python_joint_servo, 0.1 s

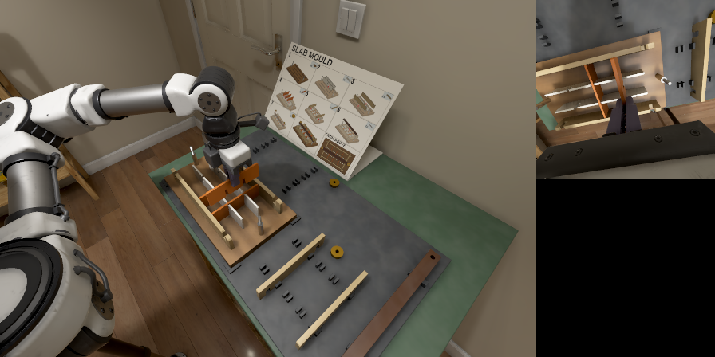R joints -85 102 73 125 70 96 -43, 585 126 160, 0 -1 -100, 0 -100 1, 4. Torso joints 603. Base. Camera 412 -240 596, 40 53 -74, 77 -64 -4
arm.servo_j([-1.491, 1.787, 1.271, 2.188, 1.216, 1.677, -0.754])
arm.gripper.move(0.004)
torso.move(0.603)
base.move(0.000, 0.000, 0.000)

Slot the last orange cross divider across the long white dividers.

arm.servo_j([-1.585, 1.758, 1.280, 2.114, 1.257, 1.715, -0.585])
arm.gripper.move(0.000)
